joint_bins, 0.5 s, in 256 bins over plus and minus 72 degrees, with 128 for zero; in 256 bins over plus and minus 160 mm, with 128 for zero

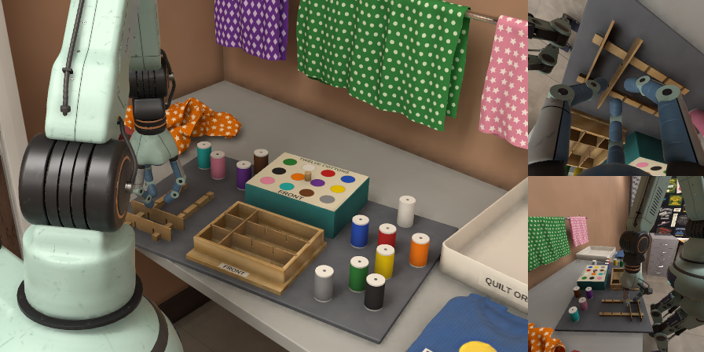R joints -39 32 121 -11 22 39, 304 268 850, 0 0 -100, 98 18 0, 26, tips 0 -21 147, 18 11 146, -18 11 146. Torso joints 286. Base. Camera -447 -712 1603, 64 59 -50, 68 -74 0

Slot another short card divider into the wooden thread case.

128 134 127 122 122 133 29 128 132 128 125 126 128 131 126 128 128 128 128 128
